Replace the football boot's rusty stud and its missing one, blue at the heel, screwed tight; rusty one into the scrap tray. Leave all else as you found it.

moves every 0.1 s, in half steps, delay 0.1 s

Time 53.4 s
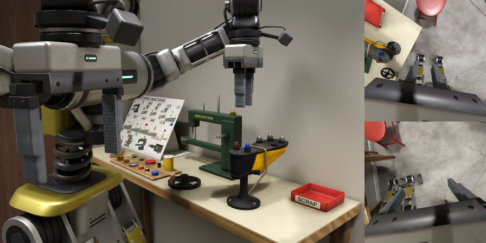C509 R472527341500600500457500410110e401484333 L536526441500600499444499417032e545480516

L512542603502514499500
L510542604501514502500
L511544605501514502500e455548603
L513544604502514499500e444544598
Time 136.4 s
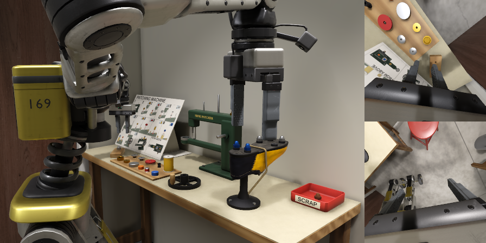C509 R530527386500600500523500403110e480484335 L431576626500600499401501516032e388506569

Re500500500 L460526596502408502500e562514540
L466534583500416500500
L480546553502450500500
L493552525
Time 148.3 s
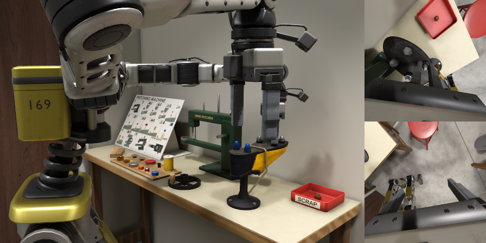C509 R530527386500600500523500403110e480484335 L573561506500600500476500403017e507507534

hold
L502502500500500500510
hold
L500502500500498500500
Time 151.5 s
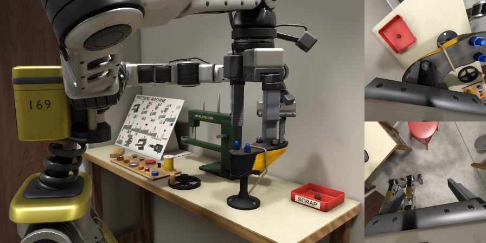C509 R530527386500600500523500403110e480484335 L574561507500600500401500489027e507507533

L500500500500460500500
hold
hold
L500500500500502500473
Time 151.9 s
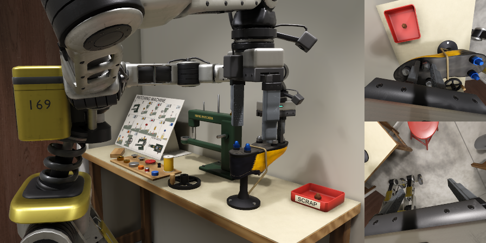C509 R530527386500600500523500403110e480484335 L574561507500600500404500472027e507507533

hold
hold
hold
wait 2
L502500500500544500500
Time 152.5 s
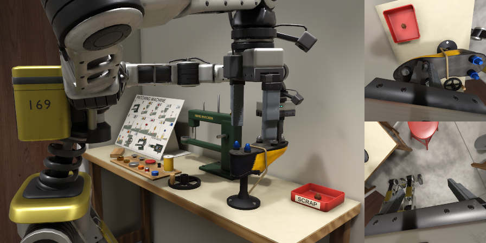C509 R530527386500600500523500403110e480484335 L573561506500600500404500472017e507507533

L502500500500590500500
L502500500500604498500
L502500500500606500500
L502500500500606500500
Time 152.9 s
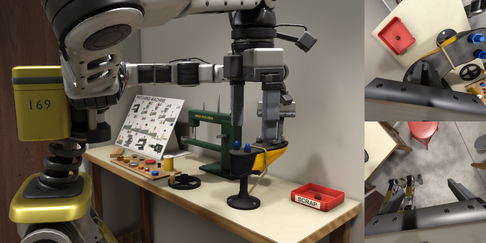C509 R530527386500600500523500403110e480484335 L573561506500600500406500534017e507507533

L500500500500604500500
L500500500500604500500
L500500500498606500500
L500500500498606500500
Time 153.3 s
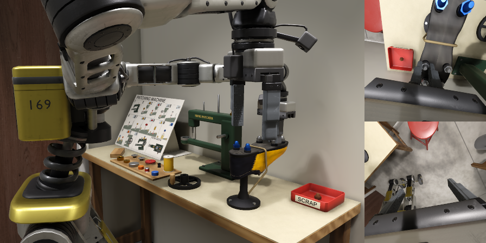C509 R530527386500600500523500403110e480484335 L574561506500600500460500591017e507507533

L500500500500606500500
L500500500500606500500
L500500500500604500500
L500500502500604500500
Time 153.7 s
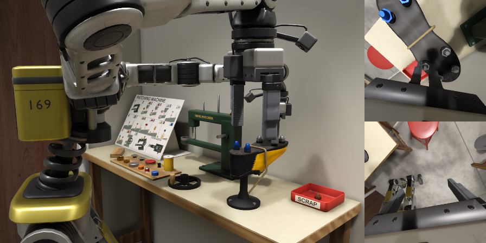C509 R530527386500600500523500403110e480484335 L574561506500600500529500596017e507507533

L500500502500606500500
L500500502500606500500
L502500502500604500500
L502500502500604500500
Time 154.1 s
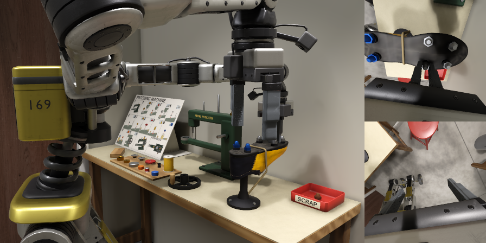C509 R530527385500600500523500403110e480484335 L573561506500600500593500536017e507507533

L502500502500606500500
L502500502500606500500
L502500502500604500500
L502500502500604500500
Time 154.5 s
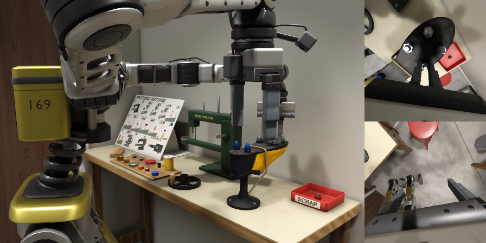C509 R530527386500600500523500403110e480484335 L573561506500600500591500458017e507507534

L502500502500606500500
L502500502500606500500
L502500502500604500500
L502500502500604500500
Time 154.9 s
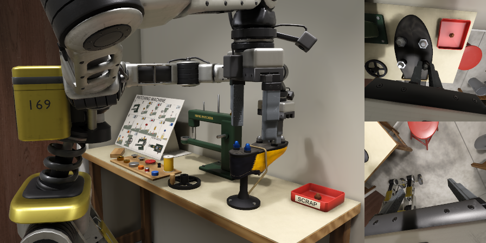C509 R530527386500600500523500403110e480484335 L573561506500600500533500405017e507507534

L502500500500598500510
L502500500500560500500
L502500500500520500500
L500500500500504500500
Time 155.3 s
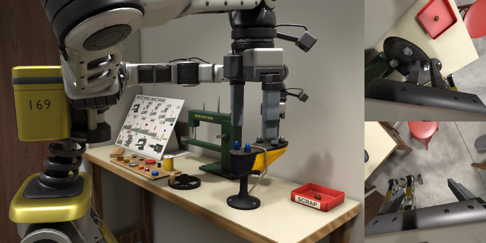C509 R530527386500600500523500403110e480484335 L574561507500600500478500402027e507507534

L500500500500492500500
L500500500500454500500
L500500500500416500500
L500500500500398500500
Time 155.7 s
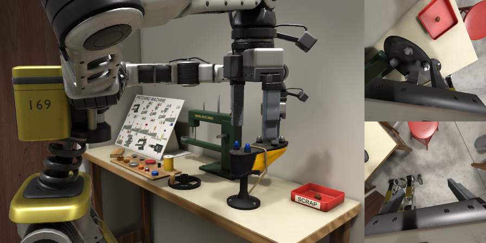C509 R530527386500600500523500403110e480484335 L574561506500600500500500400027e507507534

L500500500500396500500
L500500500500396500500
L500500500500394500500
L500500500500394500500
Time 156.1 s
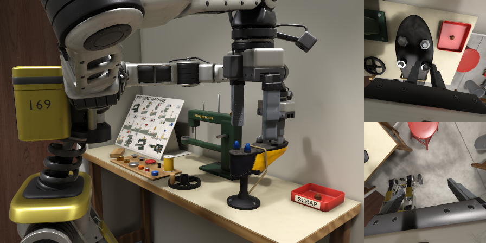C509 R530527386500600500523500403110e480484335 L574561507500600500572500430027e507507534

L500500500500396500500
L500500500500396500500
L500500498500394500500
L500500498500394500500
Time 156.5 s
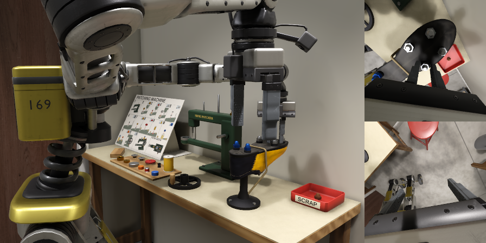C509 R530527386500600500523500403110e480484335 L574561507500600500600500503027e507507533

L500500500500394500500
L500500500500394500500
L500500500500396500500
L500500500500396500500
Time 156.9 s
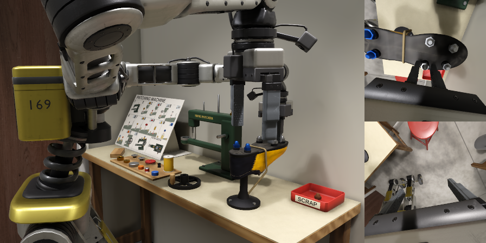C509 R530527386500600500523500403110e480484335 L574561506500600500567500575027e507507533

L500500500500394500500
L500500500500394500500
L500500500500396500500
L500500500500396500500
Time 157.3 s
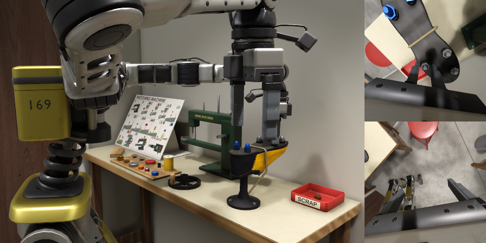C509 R530527386500600500523500403110e480484335 L574561506500600500492500600027e507507533

L500500500500394500500
L500500502500394500500
L500500502500396500500
L500500500500396500500
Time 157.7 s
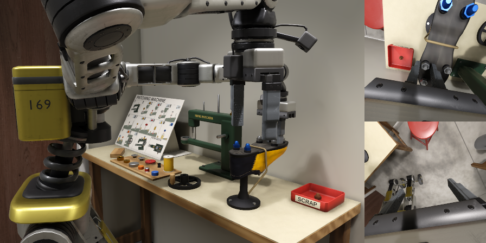C509 R530527386500600500523500403110e480484335 L574561506500600500430500571027e507507534

L500500498500394500500
L500500500500394500500
L500500500500402500500
L500500500500440500500
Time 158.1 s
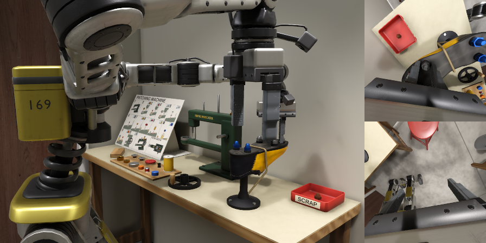C509 R530527386500600500523500403110e480484335 L574561507500600500401500489027e507507534

L500500500500480500500
hold
L500500500500500502473
hold
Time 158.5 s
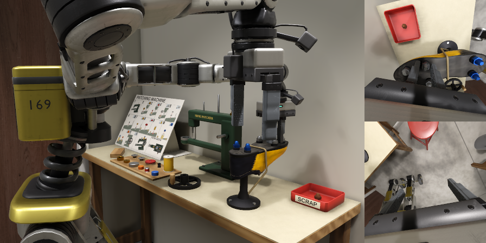C509 R530527386500600500523500403110e480484335 L574561507500600500404500472027e507507533

hold
hold
hold
hold
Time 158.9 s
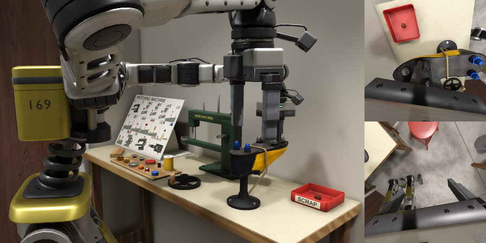C509 R530527386500600500523500403110e480484335 L573561507499600500404499472017e507507533

L502500500500546498500
L502500500500590498500
L502500498500604498500
L502500498500604500500
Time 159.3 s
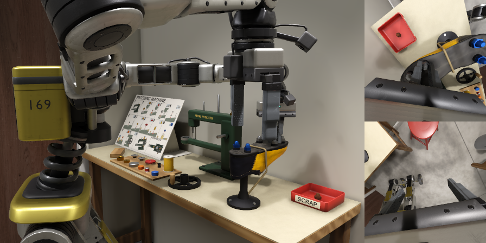C509 R530527386500600500523500403110e480484335 L573561507500600500401500515017e507507533

L500500500498606500500
L500500500498606500500
L500500500500604500500
L500500500500604500500
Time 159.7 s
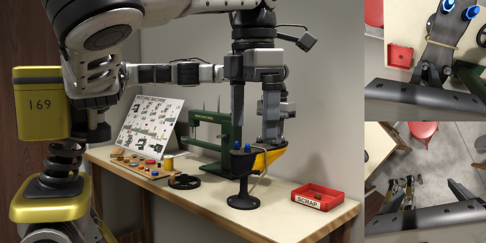C509 R530527386500600500523500403110e480484335 L574561506500600500450500587017e507507533

L500500500500606500500
L500500500500606500500
L500500500500606500500
L500500502500606500500
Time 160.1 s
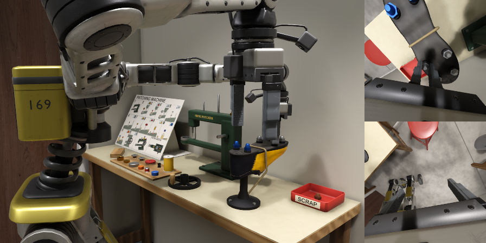C509 R530527386500600500523500403110e480484335 L574561506500600500519500598017e507507533

L500500502500604500500
L500500502500604500500
L500500502500606500500
L500500502500606500500
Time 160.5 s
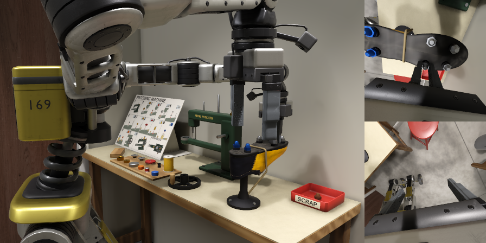C509 R530527385500600500523500403110e480484335 L574561506500600500589500546017e507507533

L500500502500604500500
L502500502500604500500
L502500502500606500500
L502500502500606500500
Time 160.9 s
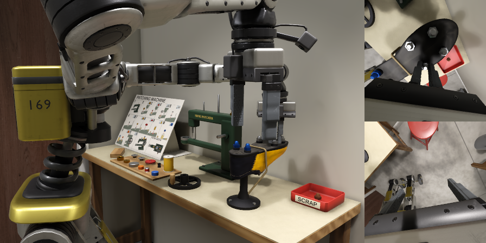C509 R530527386500600500523500403110e480484335 L573561506500600500595500467017e507507533

L502500502500604500500
L502500502500604500500
L502500502500606500500
L504500503500606498500
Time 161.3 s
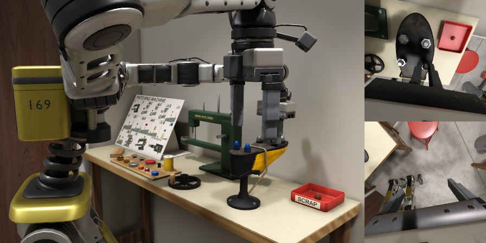C509 R530527386500600500523500403110e480484335 L573561506499600500551500414017e507507533

L504500503500604498500
L504500503500598500510
L504500501500560500500
L502500500500520500500
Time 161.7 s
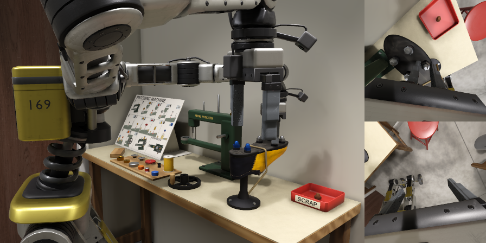C509 R530527386500600500523500403110e480484335 L574561507500600500478500402027e507507533

hold
L500500500500492500500
L500500500500456500500
L500500498500416500500
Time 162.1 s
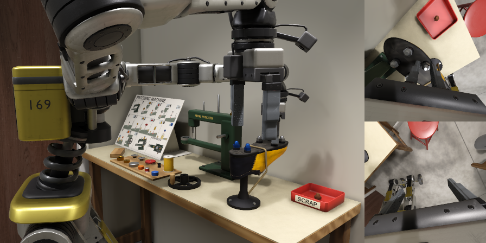C509 R530527386500600500523500403110e480484335 L574561507499600500491500400027e507507533

L500500498500398498500
L500500500500394498500
L500500502500394500500
L500500500498396500500
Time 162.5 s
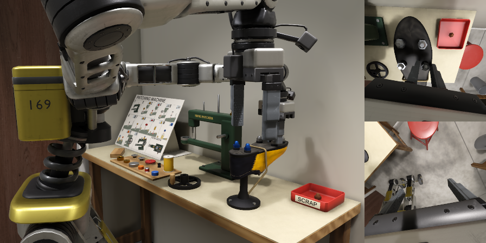C509 R530527386500600500523500403110e480484335 L574561507500600500565500424027e507507533

L500500498498396500500
L500500500500394500500
L498500500500394500500
L500500500500396500500
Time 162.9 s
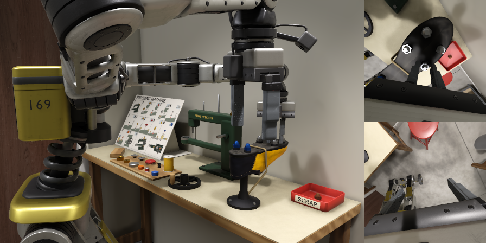C509 R530527386500600500523500403110e480484335 L574561506500600500600500494027e507507534

L500500500500396500500
L500500500500394500500
L500500500500394500500
L500500500500394500500
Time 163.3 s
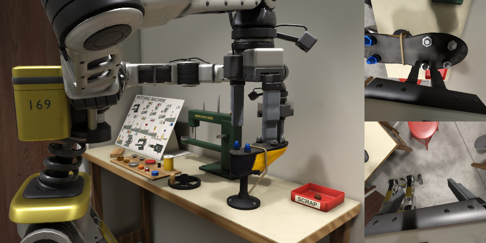C509 R530527386500600500523500403110e480484335 L574561506500600500574500568027e507507534

L500500500500396500500
L500500500500396500500
L500500500500394500500
L500500500500394500500
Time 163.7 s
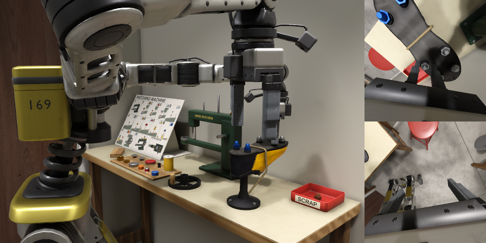C509 R530527386500600500523500403110e480484335 L574561506500600500502500600027e507507533

L500500500500396500500
L500500500500396500500
L500500500500394500500
L500500500500394500500
